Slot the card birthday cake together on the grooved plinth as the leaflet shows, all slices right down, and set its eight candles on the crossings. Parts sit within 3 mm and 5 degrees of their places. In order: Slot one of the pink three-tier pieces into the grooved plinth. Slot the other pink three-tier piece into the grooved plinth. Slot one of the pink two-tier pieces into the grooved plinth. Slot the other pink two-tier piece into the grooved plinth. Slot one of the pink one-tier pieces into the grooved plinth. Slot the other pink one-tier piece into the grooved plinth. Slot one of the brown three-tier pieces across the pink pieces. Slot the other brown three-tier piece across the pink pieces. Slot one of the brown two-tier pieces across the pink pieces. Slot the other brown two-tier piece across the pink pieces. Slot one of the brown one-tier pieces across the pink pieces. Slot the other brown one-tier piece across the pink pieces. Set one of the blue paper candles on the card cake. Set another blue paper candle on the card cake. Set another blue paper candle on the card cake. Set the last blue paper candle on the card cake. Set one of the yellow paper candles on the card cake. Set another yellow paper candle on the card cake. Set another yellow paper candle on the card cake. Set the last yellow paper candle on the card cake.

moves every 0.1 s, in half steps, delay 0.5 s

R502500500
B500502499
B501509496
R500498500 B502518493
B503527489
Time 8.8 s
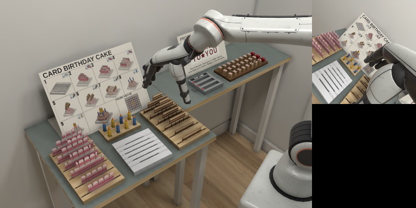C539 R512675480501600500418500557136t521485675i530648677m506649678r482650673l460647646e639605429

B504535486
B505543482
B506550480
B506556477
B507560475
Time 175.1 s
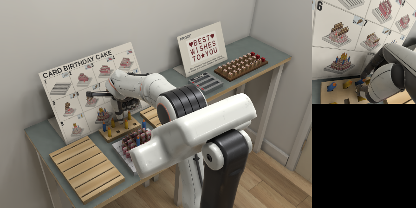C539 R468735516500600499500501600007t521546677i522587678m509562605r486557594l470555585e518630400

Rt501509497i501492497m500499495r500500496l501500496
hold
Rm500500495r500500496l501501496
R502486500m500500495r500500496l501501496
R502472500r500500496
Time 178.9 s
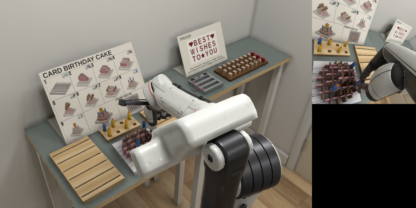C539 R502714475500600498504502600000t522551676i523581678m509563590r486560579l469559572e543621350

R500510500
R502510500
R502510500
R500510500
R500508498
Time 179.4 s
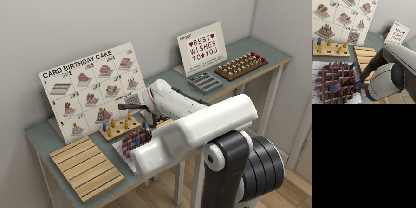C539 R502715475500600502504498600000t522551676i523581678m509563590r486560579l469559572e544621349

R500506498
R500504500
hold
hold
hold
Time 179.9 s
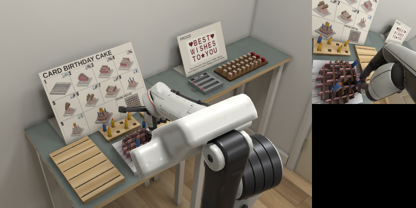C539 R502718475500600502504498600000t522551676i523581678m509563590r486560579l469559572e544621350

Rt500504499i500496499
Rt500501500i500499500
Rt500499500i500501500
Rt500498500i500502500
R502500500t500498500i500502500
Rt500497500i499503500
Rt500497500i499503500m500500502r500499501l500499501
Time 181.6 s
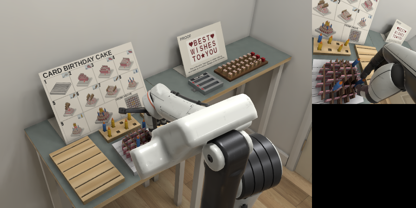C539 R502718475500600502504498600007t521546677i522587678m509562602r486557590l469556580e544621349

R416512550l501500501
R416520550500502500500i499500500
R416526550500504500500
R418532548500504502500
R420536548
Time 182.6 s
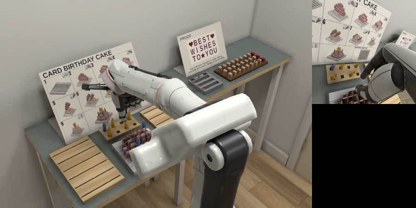C539 R470712493501600500508500600007t521546677i522587678m509562606r486557594l470555584e527622380

R484526511502500504500
R496516504
hold
hold
R502496500500500500500
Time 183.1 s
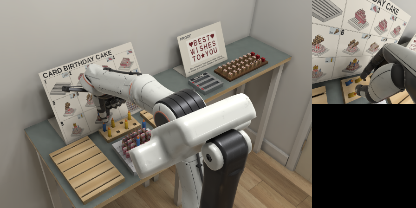C539 R453723503501600499510501600007t521546677i522587678m509562606r486557594l470555584e515628393

hold
hold
R500512498
R500524498
R502532498
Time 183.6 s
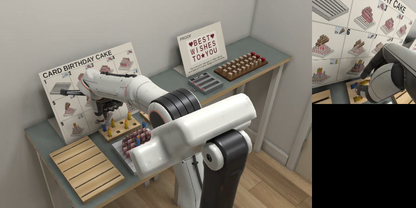C539 R452726504500600499510501600007t521546677i522587678m509562606r486557594l470555584e514628394

R502530498502500502500
R502526498
R502516500
R502508500
hold
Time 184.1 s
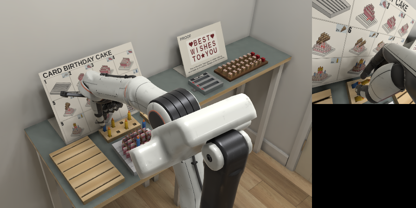C539 R452730504500600499510501600007t521546677i522587678m509562606r486557594l470555584e513629395

hold
Rt500503500i500497500
Rt500505500i501495500
Rt500505500i501495500
Rt500505500i501495500
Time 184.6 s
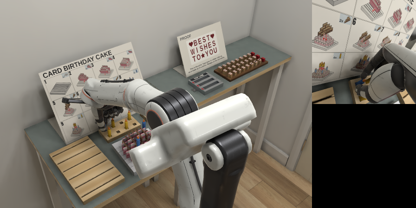C539 R452735504499600500510500600007t521546677i522587678m509562606r486557594l470555584e512630396

Rt500501500i500499500
Rt500504498i500496498m500500499r500500499l500500499
Rt501507497i501492497m500499495r500500496l500500497
Rt501509497i501491497l501500496
R502496498i501492498m500500495r500500496l501501496
R502484498i501493498m500500495r500500496l501501496
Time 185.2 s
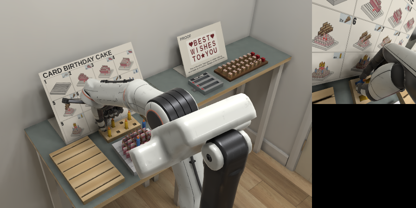C539 R452735504499600500510500600000t521551677i523582679m509562606r486557594l470555584e513630396

R502470498r500500496
R502454498m500500496r499501496l500501497
R506442496m500500496r499501496l500501497
R519426483
R537420468498502500500m500500496r500501496l500501497
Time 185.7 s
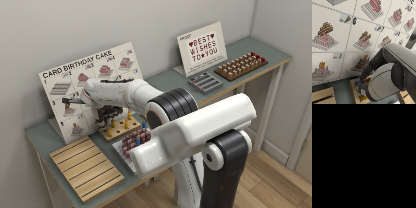C539 R452735504499600500510500600000t521551676i523581678m509562600r486557589l470556580e513629396

R556426451498504500500m500500496l500501497
R569446437
R577468430498504500500m500501497r500502498l500501499
R575484431
R565500441498502498500
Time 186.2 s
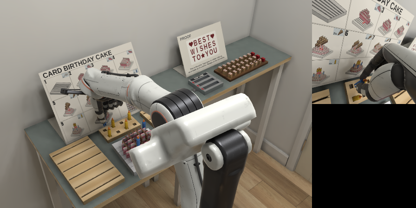C539 R454720502499600500510500600000t521551676i523581678m509562594r486557584l470558575e519625388

R554510454498502498500r499502499
R537518468
R521518481
R508512492
R502504498498502498500
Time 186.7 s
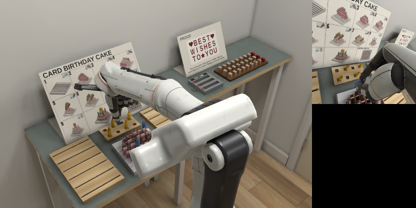C539 R472710485498600500513500599000t521551676i523581678m509564589r486560580l469559572e534620369

hold
hold
hold
R502500500502502500500
R500500500506504498500
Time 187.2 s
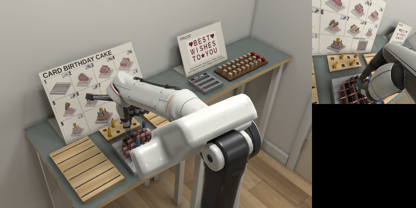C539 R479713479498600500514501599000t521551676i523581678m509564589r485561579l469559572e537620365

R500500498506506498500
R500502498506506500500
R500506498
R500510500
R500510500
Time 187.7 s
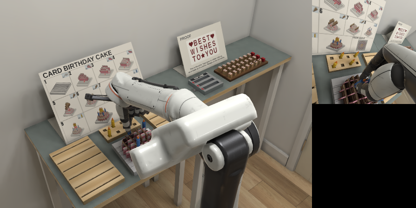C539 R479714479500600501516499599000t521551676i523581678m509564589r485561579l469559572e537620365

R502510500
R502510500
R502510500
R502510498
R502508498
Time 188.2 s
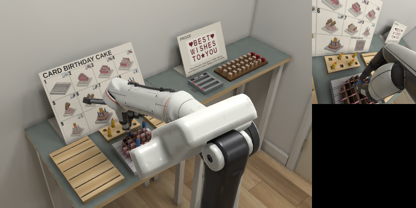C539 R479716479500600504519496598000t521551676i523581678m509564589r485561579l469559572e537620365

R500506500
hold
hold
hold
Rt501506498i501494498
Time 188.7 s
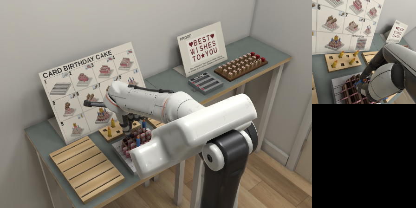C539 R479718479500600504519496598000t521551676i523581678m509564589r485561579l469559572e536620366

Rt500502499i500498499
Rt500499500i500501500
Rt500499500i500502500
Rt500498500i500502500
R502500500t500498500i499502500
Rt500497500i499503500
Ri499503500m500500503r500499502l500499502
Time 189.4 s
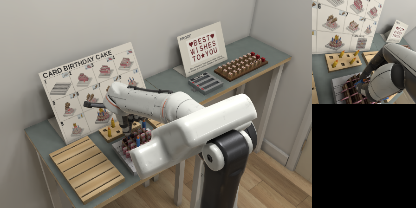C539 R479719479500600504519496598000t521551676i523581678m509564589r485561579l469559572e536620366

Rm500498510r500497509l501497507
Ri500502500m500500508r500498506l501498505
R500496498m500500504r501496506l501498507
R500484498t500499500m500498505r500497505l501499506
R502468500m500498506
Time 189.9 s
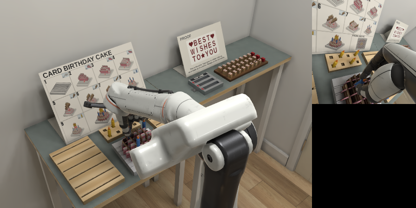C539 R479719479500600504519496598005t521547676i522585678m509564589r485561579l469559572e536620366

R502454502m499500507r500500503
R500446508m499501503r500501502l500500501
R498452536m500501502r500501502
R497470566498500500500r500501502
R496498588496502500500
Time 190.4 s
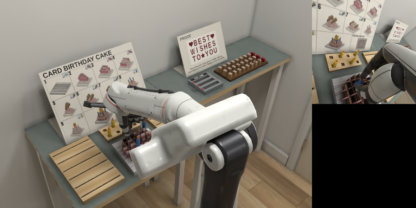C539 R479717479500600504519496598006t521546676i522587678m509561600r486556590l470556583e537620365

R496522594
R496540590498500500500
R496544588
R498548582500502500500
R497550574
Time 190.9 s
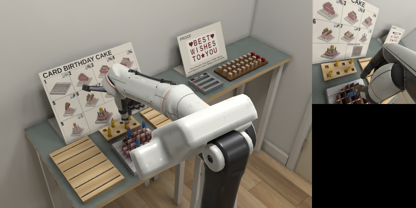C539 R478706489500600503519497598007t521546676i522587678m509562605r486557593l469556584e532620373

R499546558
R498540544
R499530526
R501522514502500502500
R500510504
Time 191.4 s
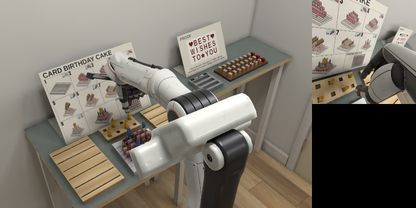C539 R477717513501600498520502598007t521546676i522587678m509562605r486557594l469556584e522627394

hold
hold
hold
hold
hold
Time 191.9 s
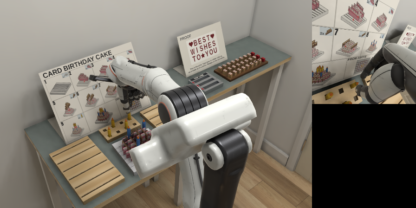C539 R476726522500600498520502598007t521546676i522587678m509562605r486557594l469556584e519630401

R502498498
hold
R502498498
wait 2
R500510498
R500522498
R500532498
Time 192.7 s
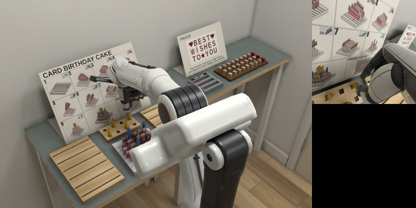C539 R476726522500600499520501598007t521546676i522587678m509562605r486557594l469556584e519630401

R502530498
R502524498
R502518500
hold
hold
R500496498
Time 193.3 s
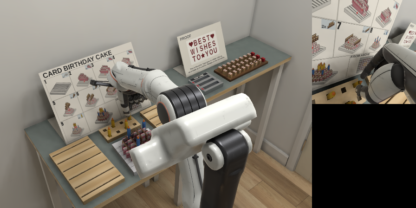C539 R476733522500600499520501598007t521546676i522587678m509562605r486557594l469556584e518631402

Rt501501500i500498500
Rt500504500i500496500
Ri500496500
Ri500495500
Rt500503500i500495500
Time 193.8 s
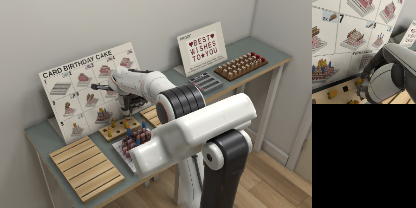C539 R476735522500600499520501598007t521546676i522587678m509562605r486557594l469556584e518631403

Rt500503500i500495500
Rt501500500i500499499
Rt501504499i501495498m500500498r500500498l501500499
Rt501508498i501492497m500499495r500500496l501501496
Rr500500496
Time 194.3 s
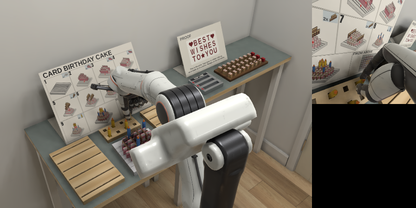C539 R476735522500600499520501598001t521550676i522582678m509562605r486557594l469556584e518631403

R502496500t500508498i501492498m500500495r500500496l501501496
R502484500m500500495r500500496l501501497
R502470498r500500496l501501497
R504454490500502500500m500500496r500501496l500501497
R507444480m500500496r500501496l500500497
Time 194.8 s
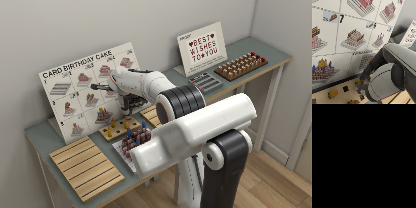C539 R476735522500600499520501598000t522550676i523580678m509561601r486557590l470557581e518631403

R514430461m500500496r499501496l500501497
R521420443m500500496r499501497l500501497
R525420431500502500500
R529422425t501508497m500501497r500502498l500501498
R532430418496502498500
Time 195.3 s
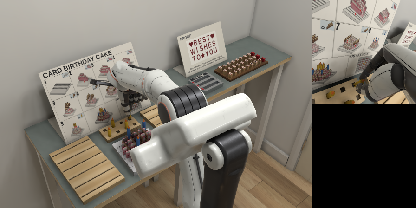C539 R477726520500600500521501598000t521550676i523580678m509562595r486557584l470558576e520629399

R532438414496504498500m500502498r500502499
R534452408
R534470410496502500500t501508498r499502499
R529502429
R520530451496502498500
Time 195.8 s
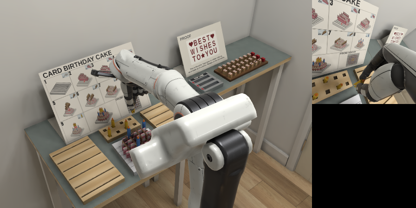C539 R483706502499600501522499597000t521551676i523580678m510563590r486559580l469560573e530621379

R509540476
R504532490
R502516498
hold
hold
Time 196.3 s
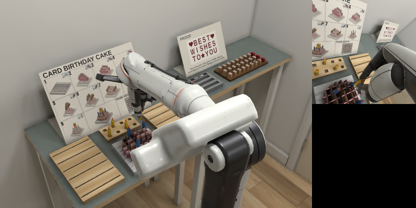C539 R491702482499600500525500597000t521551676i523580678m510564589r485561579l469560572e540620360

hold
R500502500504500500500
R500506500508502500500
R502508500
R502508500502500500500
R502508500
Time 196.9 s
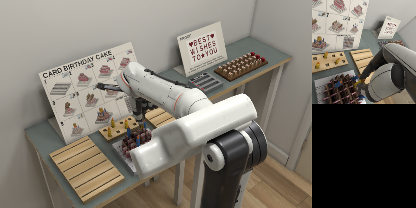C539 R491706480500600499525501597000t521551676i523580678m510564589r485561579l469560572e540620361

R500510500
R500510500
R502510500
R502510500502500500500
R500508500
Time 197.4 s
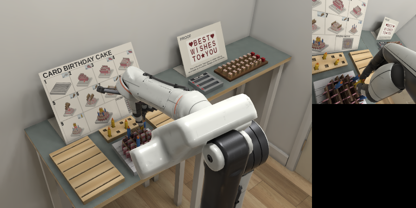C539 R491708481500600503525497597000t521551676i523580678m510564589r485561579l469560572e540620360

R500506498
hold
hold
hold
Rt501504499i501496499
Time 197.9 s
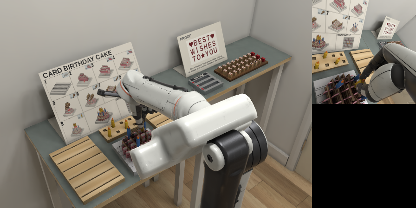C539 R491711481500600503525497597000t521551676i523580678m510564589r485561579l469560572e540620361

Rt501500500i500499500
Rt500499500i500501500
Rt500498500i500501500
Rt500498500i500502500
Rt500497500i500503500
Rt500497500i499504500
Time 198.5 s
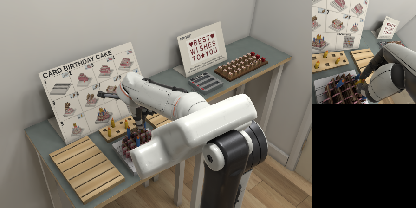C539 R491712481500600503525497597000t521550676i523580678m510564589r485561579l469560572e540620361

Rt500499500i499505500m500500503r500499502l500500503
Rm499498510r500497509l501497507
Rm499499507r500498506l502495507
R500490500m499499510r501496506l501497507
R500474500m500500508r501497505l500500504
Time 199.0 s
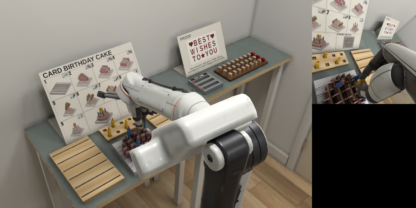C539 R491712481500600503525497597005t521547676i523583678m510564589r485561579l469560572e540620361

R500456502l500501504
R498440506r500500503l501500503
R485450525498502500500m500500502r499501502
R464482556496504500500
R451520576496506500500r500501502
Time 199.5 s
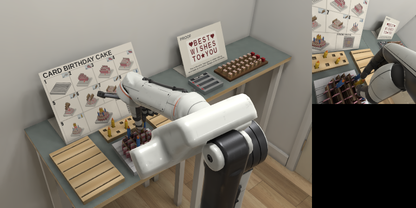C539 R491710481500600503525497597007t521546676i522588679m509562600r486557588l470555581e540620360

R450550580496506500500
R455566570498506500500t500499500r500501501
R461574560500504502500
R468574549502504502500
R480568535
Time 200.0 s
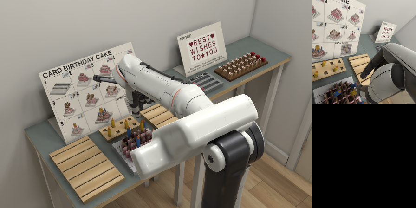C539 R486701489500600502527498596007t521546676i522588679m509562605r486556593l470556584e534620371

R489554519502502502500
R494538508
R498522502
hold
hold
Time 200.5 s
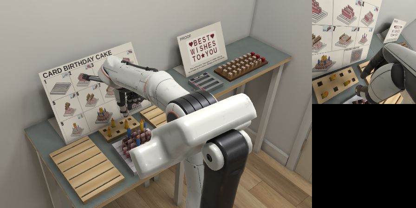C539 R475719506501600498532501595008t521545676i522588679m509562606r486557594l470556585e521625390

hold
R500510500
R500522500
R502530498
R502530498
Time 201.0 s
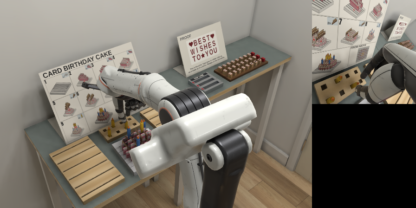C539 R474727508500600499532501595008t521545676i522588679m509562606r486557594l470556585e520627393

R502524500
R502516500
R502506498
hold
hold
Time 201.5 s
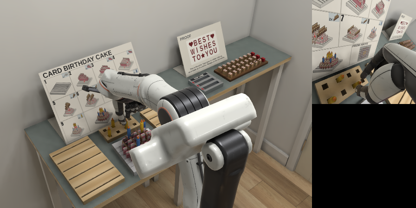C539 R474732508500600499532501595008t521545676i522588679m509562606r486557594l470556585e519627394

Rt500502500i500496499
Rt500504500i500493499
hold
Rt500504500i500496500
Rt500503500i500496500
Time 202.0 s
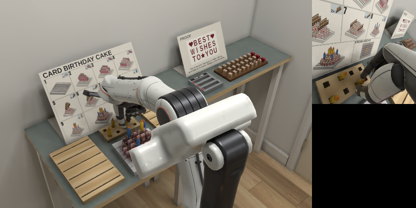C539 R474735508500600499532501595008t521545676i522588679m509562606r486557594l470556585e518628395

Rt500499500i500499500
Rt500503499i500496499m500500498r500500499l500500499
Rt501507498i501493497m500499495r500500496l500500496
Rt501508498l501500496
R500486500t501509498i501493498m500500495r500500496l501501496
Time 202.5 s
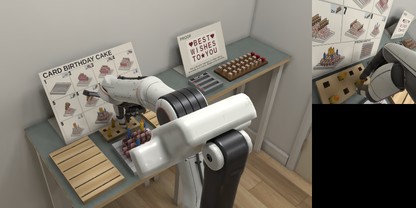C539 R474735508500600499532501595001t521550677i523581678m509562606r486557594l470556585e518628395

R502470498m500500495r500500496l501501496
R504456496r500500496
R508446490i501492497m500500496r500501496l500501497
R513430479m500500496r500501496l500501497
R521414467
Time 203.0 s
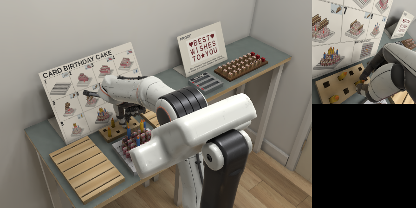C539 R474734508500600499532501595000t521550676i523580678m509562601r486557590l470556580e518628395

R528410459500502500500m500500496r499501496l500501497
R532410451
R536416444498502500500m500501496r499502498l500501498
R539420440
R545430434496502498500m500502498r500502499
